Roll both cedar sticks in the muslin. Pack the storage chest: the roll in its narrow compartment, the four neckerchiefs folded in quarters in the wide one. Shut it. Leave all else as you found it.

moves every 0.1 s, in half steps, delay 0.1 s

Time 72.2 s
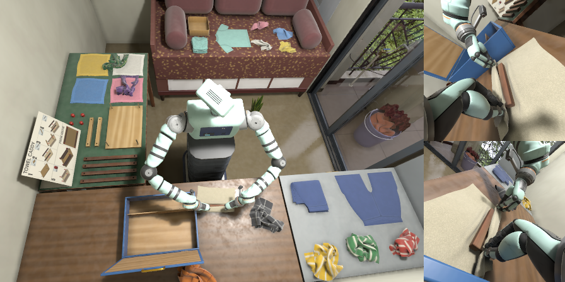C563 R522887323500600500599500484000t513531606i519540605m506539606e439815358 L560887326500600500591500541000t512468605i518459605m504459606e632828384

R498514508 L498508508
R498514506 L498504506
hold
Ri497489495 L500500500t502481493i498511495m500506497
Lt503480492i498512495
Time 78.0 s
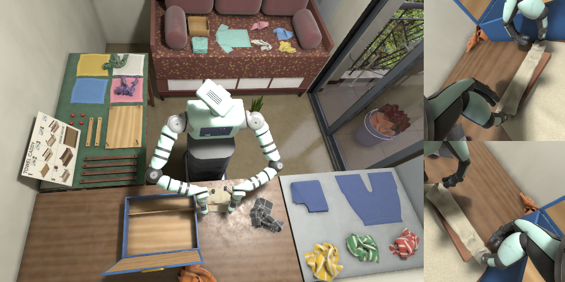C563 R520882321496597525517525405023t513522604i518557605m503557605e447815354 L562882326505597524519475595023t513478604i517443605m504443605e627827379

R500526500 L500526500
R500522502 L500520502
R500512502 L500512502500500500500
R500504504 L500506502
hold
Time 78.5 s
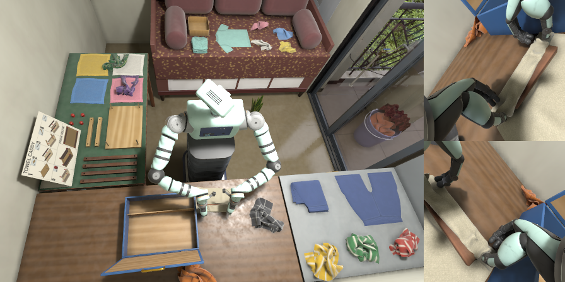C563 R520887321496596526513526404023t513522604i518557605m503557605e449819355 L562888325504597526516474595023t513478604i517443605m504443605e624830380

R500498502
hold
Rt500502500i500497500m500498500 Lt500498500i500503500m500503500
R500496504t500505500i500495500m500496500 L500496504t500496500i500505500m500505500
R500498506m500496500 L500498506t500496500m500505500
R500498506t500504500i500495500m500496500 L500498506t500496500i500505500m500505500
R500498506t500504500i500495500m500496500 L500498506t500496500i500505500m500505500
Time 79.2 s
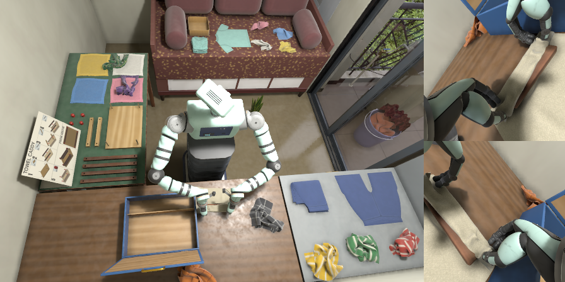C563 R520888321496597526513526404016t513525604i518553605m503554605e449819355 L562888326504597526516474595016t513475604i517447605m504447605e624830380

R500498506t500504500i500495500m500496500 L500498506t500496500i500505500m500505500
R500498506t500504500i500495500m500496500 L500498506t500496500i500505500m500505500
R498498508t500504500i500494500m500495500 L498498506t500496500i500506500m500505500
Rt500504500i500494500m500495500 L498498506t500496500i500506500m500505500
R500498504t500504500i500494499m500495500 L500498504t500496500i500506499m500505500
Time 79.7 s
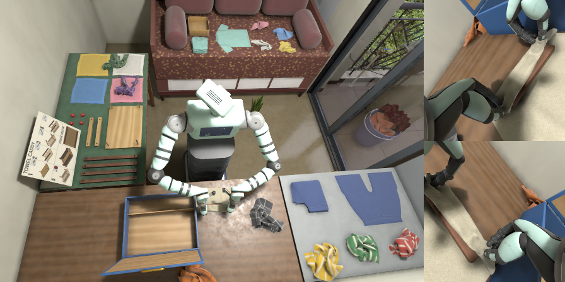C563 R519888322496597526513526404002t513531604i518546606m503547605e449819356 L561888327504597526516474595002t513469604i517455606m504455606e625831380

Rt500505500i500493498m500495500 Lt500496500i500506498m500506500
Rt500505500m500495500 Lt500495500m500505500
Rt500507499m500495500 Lt500493500
Rt500507499 Lt501494498m500502498
Rt501508498i499495498m500498499 Lt501488496i499508497m500505497
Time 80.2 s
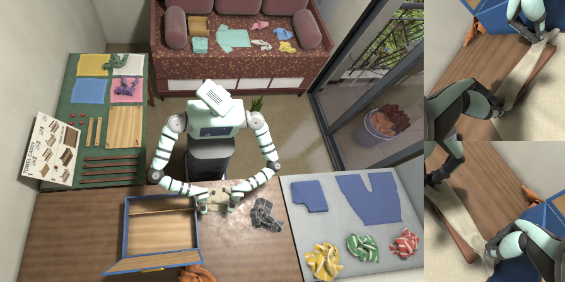C563 R520888323496597526513526404000t512534605i519541605m503540606e449820356 L562888327504597526516474595000t512468606i518458605m503460607e625831380

Rt502513496i498492497m501496498 Lt502483493i498512495m501507496
Rt502518494i498489495m501494497 Lt502482493
Rt502517494
hold
Rt502515494
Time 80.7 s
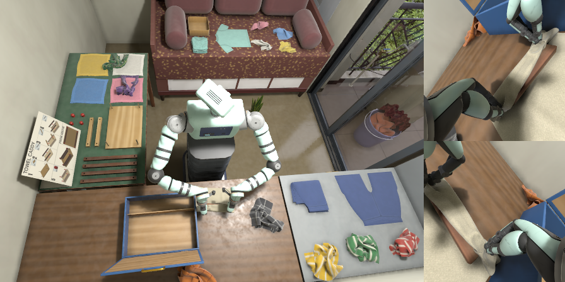C563 R519888323496597526513526404000t512539605i521538604m504540606e449820356 L562888327504597526516474595000t511468605i515458605m505461606e625831380

Rm501493497
hold
hold
hold
hold
R500494504496500500500 L500494504496500502500
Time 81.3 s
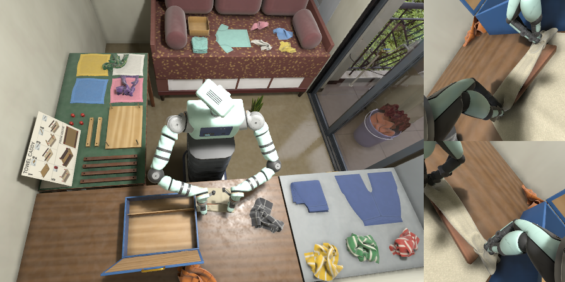C563 R520888323496597526513526404000t513540604i521538604m506539606e449820356 L562888327504597526516474595000t512468605i515458605m505462605e625831380

R500490506492500498500 L500490506492500502500
R500488508488500497500 L502488506488500501500
R498486508486500499500 L502486506486500501500
R497486510484500499500 L502486508484500503500
R499486510484500497500 L502486508484500503500
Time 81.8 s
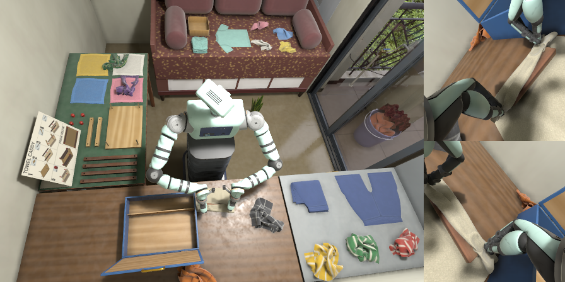C563 R519886324498599515514515402000t513540604i521538604m506539606e446820357 L562886328502599514516486598000t512468605i515458605m505462605e628832384

R500488508486500497500 L502486508488500501500
R500488506490500497500t499497500i497504501m498502499 L502490506490500501500
R500492506492500500500 L500492504492500502500
R500494504
R500496502498500500500t501501500i498499500 L500496502498500500500
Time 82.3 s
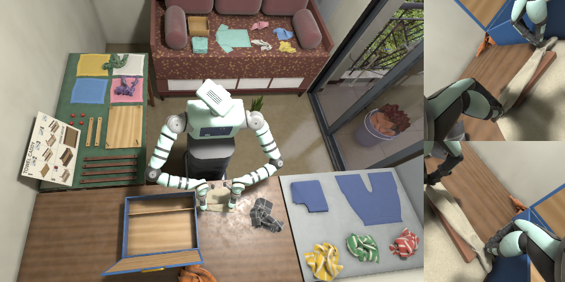C563 R519884325499600506514506401000t512539604i519542605m504541606e444821358 L562884329501600506517494598000t512468606i515458605m505462605e630833386

Rt501500500i499499500
Ri500499500
Rt501498500i501500500m499500500
hold
Rt501497500i500501500m499501500
Rm500501500
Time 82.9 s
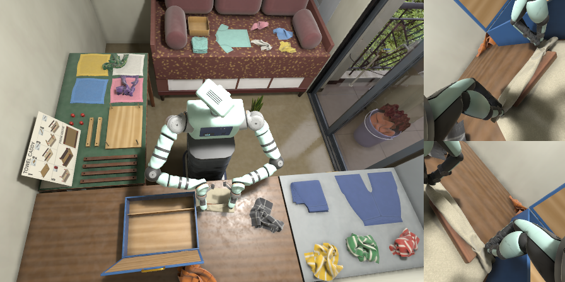C563 R519884325499600505514505401000t511539604i519541605m503542606e444821358 L562884329501600505517495598000t512468606i515458605m505462605e631833386

Rt500498500
Rt501500500i501502501
Ri501502501m500499500
Rt501501500
Rt501500499
Rt500499500
Rm500500499
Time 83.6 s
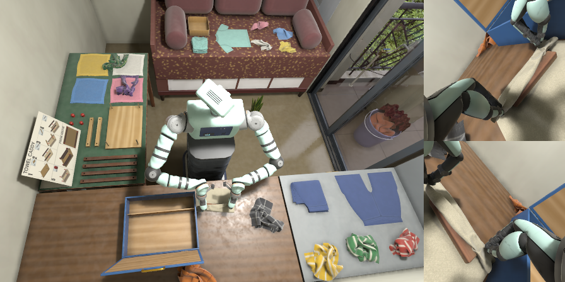C563 R519884325499600505514505401000t511538603i519541605m502542606e444821358 L562884329501600505517495598000t512468606i515458605m505462605e631833386

Rt500501500m500499499
hold
hold
hold
Rt501500500
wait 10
Rm501499500
hold
hold
hold
hold
hold
hold
hold
hold
hold
Rt500500499
hold
hold
R502494502500492500500t500501500i500499500m500499499 L500496504498504502500
R506492500498484500500 L500496506494510502500
R510490499496478500500 L502498508490516503500
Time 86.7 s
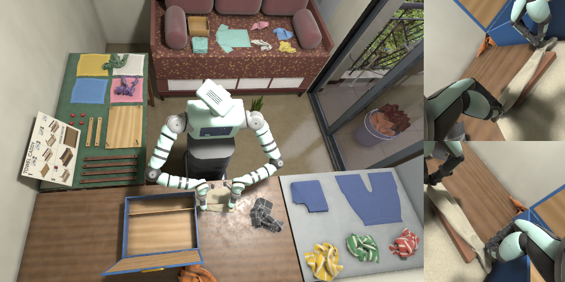C563 R520883325499600505518505402000t511537603i519541605m503542606e444820358 L562884329500600504519496598000t512468606i515458605m505462605e632833387

R514490499496472498500 L501498510488522503500e523490513
R516488499498468498500 L501498512488524503500
R514488497496466498500 L501500512488524505500
R512488499496468498500 L501500510488522505500
R512488499498468498500e498478492 L501498510490522505500
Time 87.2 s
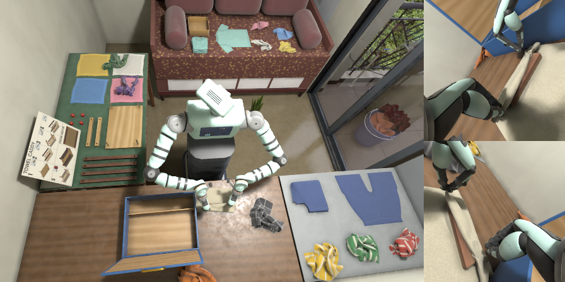C563 R523881323499600502542502409000t511538603i520542605m503542605e442818357 L562884331497600494537507593000t512468606i515458605m505462605e637831391

R516492497498468498500e503476490 L503498510490520505500
R518496495498468498500 L503500510490518505500
R520498495500468500500 L501502510492516506500
R522498495500468500500 L502502508492514506500
R524500497500466500500 L502502508492512506500
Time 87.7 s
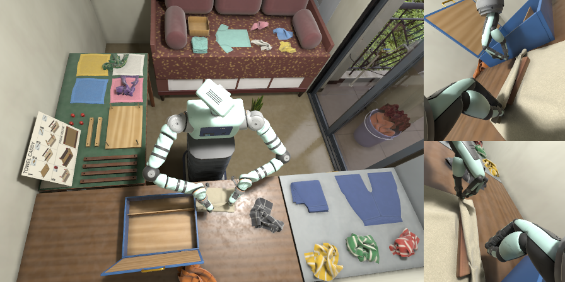C563 R528880322500600500568500427000t511538603i520542605m503542605e443812355 L563885333491598486552517583000t512468606i515458605m505462605e642830395

R522500497500468500500 L501502510494512506500
R518498497500474498500 L502502508494512504500
R514498497500480498500 L502500506494508504500
R510498499500486500500 L500500506498506502500
R506498500500490500500 L500498504498504502500
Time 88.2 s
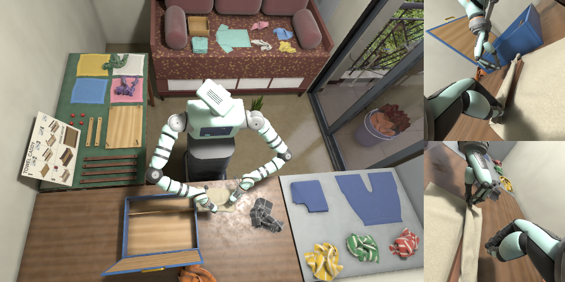C563 R534881320500600500586500449000t511538603i520542605m503542605e449808351 L563886334484597480560525576000t512468606i515458605m505462605e644829398

hold
hold
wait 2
L500498502
R498492502t500500499m499500500 Lt502483494i502511496m499504498
R492482500500502500500t500492501i500506501m499507501 L500498504t501496498i503500500m499493501
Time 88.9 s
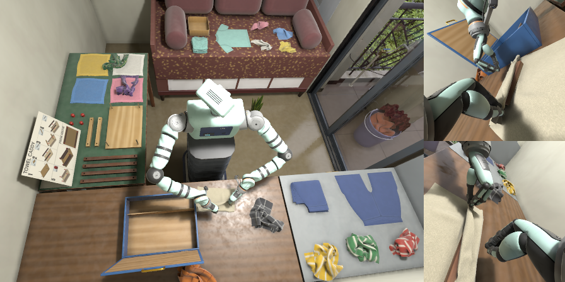C563 R535881320500600500587500451000t511538603i520542605m503542605e450807351 L563886334483596480561526575000t512468606i515458605m505462605e645829399

R486470497500504500500t500482501i500516501m499513500 L502500506t501515500i502482502m499478502
R480456495500506500500t500479501i500519501m500516500 L504502508t500524499i500473501m499471501
R474448495500506500500i500516500m501512499 L504502508t500523499i500473500m500479500
R474446495500508500500t501493500i499508499m501508500 L504502508t500513499i500487498m500488498
R470450494500508500500 L504502508i500491498m500493498
